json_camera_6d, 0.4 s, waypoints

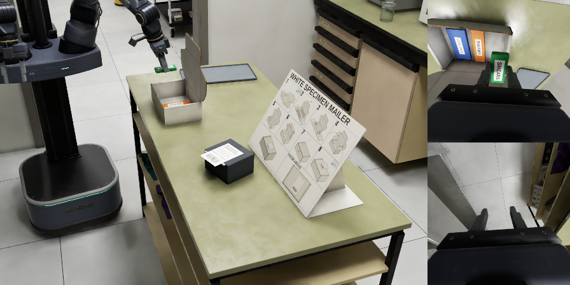R -697 -222 1708, 6 95 30, 98 -12 18, 50. L -194 -298 1921, 23 78 58, -32 -51 80, 33. Base. Camera 1740, 0 -85 -53
{"right": {"position": [-0.697, -0.222, 1.708], "rotation": [-0.204, -0.282, 0.937, 0.977, -0.118, 0.177], "gripper": 0.050}, "left": {"position": [-0.194, -0.298, 1.921], "rotation": [-0.919, 0.371, -0.135, -0.322, -0.506, 0.800], "gripper": 0.033}, "base": [0.000, 0.000, 0.000]}

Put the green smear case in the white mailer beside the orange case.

{"right": {"position": [-0.697, -0.222, 1.708], "rotation": [-0.204, -0.283, 0.937, 0.977, -0.118, 0.177], "gripper": 0.050}, "left": {"position": [-0.177, -0.255, 1.931], "rotation": [-0.919, 0.370, -0.134, -0.319, -0.503, 0.803], "gripper": 0.031}, "base": [0.000, 0.000, 0.000]}
